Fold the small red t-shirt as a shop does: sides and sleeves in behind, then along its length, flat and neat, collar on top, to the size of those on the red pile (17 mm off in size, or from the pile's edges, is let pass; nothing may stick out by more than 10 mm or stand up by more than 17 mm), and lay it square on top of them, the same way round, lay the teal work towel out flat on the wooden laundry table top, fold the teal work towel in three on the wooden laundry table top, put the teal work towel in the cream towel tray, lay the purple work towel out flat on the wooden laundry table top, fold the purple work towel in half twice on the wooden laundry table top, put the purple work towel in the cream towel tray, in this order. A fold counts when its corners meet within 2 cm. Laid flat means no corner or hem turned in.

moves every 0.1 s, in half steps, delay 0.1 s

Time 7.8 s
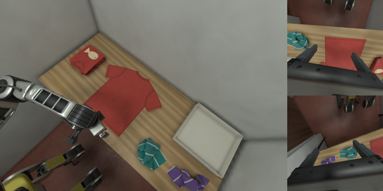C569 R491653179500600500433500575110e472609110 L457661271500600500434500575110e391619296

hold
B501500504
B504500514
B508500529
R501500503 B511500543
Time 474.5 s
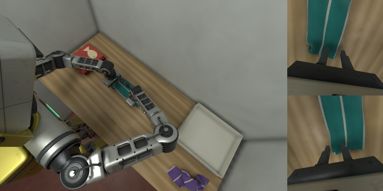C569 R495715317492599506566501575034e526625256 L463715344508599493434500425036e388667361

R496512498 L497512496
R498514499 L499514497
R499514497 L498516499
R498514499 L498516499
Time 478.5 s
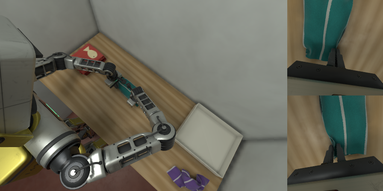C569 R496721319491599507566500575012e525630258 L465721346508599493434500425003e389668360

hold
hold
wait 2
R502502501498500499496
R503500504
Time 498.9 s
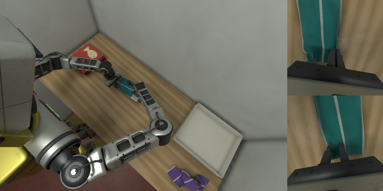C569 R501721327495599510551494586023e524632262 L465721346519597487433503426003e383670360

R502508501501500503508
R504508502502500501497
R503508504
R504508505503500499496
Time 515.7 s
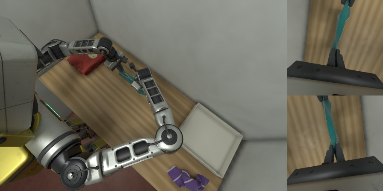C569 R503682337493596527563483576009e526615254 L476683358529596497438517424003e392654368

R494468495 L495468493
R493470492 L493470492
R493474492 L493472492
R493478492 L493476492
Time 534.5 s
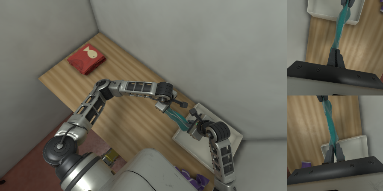C569 R569672276493596527562483576009e589652199 L542672297529596497438517424003e462649311

hold
hold
hold
hold
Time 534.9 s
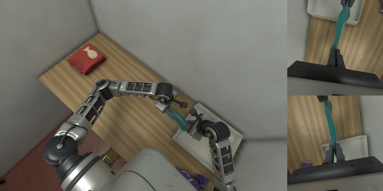C569 R569672276493596527562483576009e589652199 L542672297529596497438517424003e462649311

hold
hold
hold
hold
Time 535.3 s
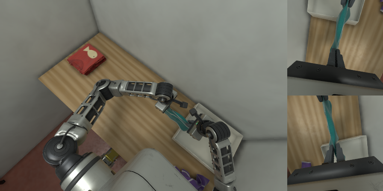C569 R569672276493596527562483576009e589652199 L542672297529596497438517424003e462649311

hold
hold
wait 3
Re493512505
Re479534514
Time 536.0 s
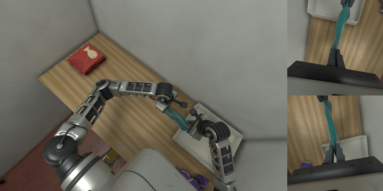C569 R569671276493596527562483576009e589652199 L542672297529596497438517424003e462649311

Re466546521
R500500500e463546523
Re463540523
Re473528517
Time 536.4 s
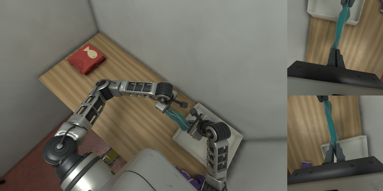C569 R569671276493596527562483576009e583661203 L542672297529596497438517424003e462649311

hold
hold
hold
R511500497501500498500 L511500497501500498500
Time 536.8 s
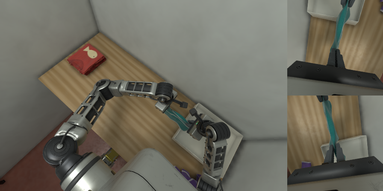C569 R569671276493596527562483576009e580664205 L542672297529596497438517424003e462649311

R523502492e515492481 L523502492
R533502488504500497500e526484468 L533502488504500497500
R538502488504500497500e531480462 L539500486
R543504487505500496500e532476460 L543502487505500496500
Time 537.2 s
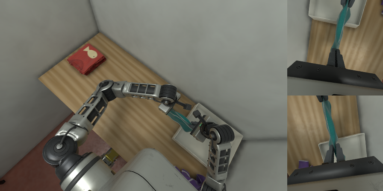C569 R574672274495596529562481576009e583662202 L547672295531595499438519424003e465649310

R549504485e530476457 L549502485505502496500
R552504482505500496500e528474456 L551502484505502496500
R552502482505500496500e526474455 L552502482505500494500
R550502481505502496500e522476458 L550502483505500494500
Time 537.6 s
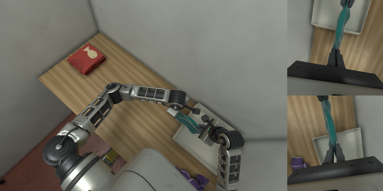C569 R585673271498595532561476575009e589657192 L558673292533594501438523425003e473648307

R550504483503502495500e515484463 L549500485503500495500
R546504486503500495500 L546502486503500495500
R541502486503500495500 L541504487505500496500
R533502488 L533502488
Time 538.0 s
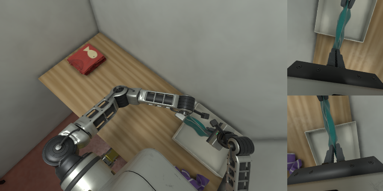C569 R595673267501594534561473574009e593654185 L569673289537593504439527426003e481646302

R527502492504500497500 L525500491502500496500
R516502495 L514500496
hold
hold
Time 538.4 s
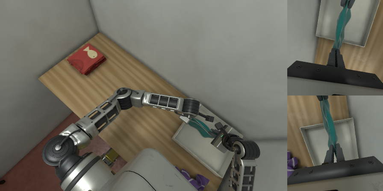C569 R600674266502593536561470574009e594653181 L573674287538592505439529426003e485645299

hold
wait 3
R498500499
hold
hold
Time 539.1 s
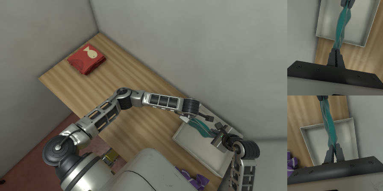C569 R599674266502593536561470574009e594653181 L573674287538592505440529426003e485645299

hold
hold
Re495512506
R500498500e484530518
Re475544530
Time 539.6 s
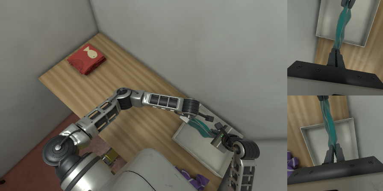C569 R599674266502593536561470574009e593654181 L573674287538592505440529426003e485645299

Re471546534
Re467544537
Re464540538
Re463536540
